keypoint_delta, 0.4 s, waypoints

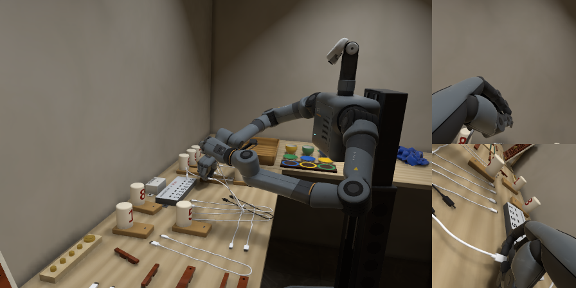R -31 565 1445, -12 99 6, -67 -3 -74, 0, tips 16 34 107, 25 56 108, 6 45 65, -13 42 58. L -21 347 1226, -31 37 88, 83 56 6, 0, tips 19 -43 122, 24 -55 123, 6 -55 125, -14 -44 56. Base. Camera 607, 1 26 97, 100 -3 0

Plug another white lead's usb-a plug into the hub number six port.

R500411499500501500500501500t502508497i499492496m500499500r500499501 L500500500500500500500500500t501483493i500506498m500514493r500500500
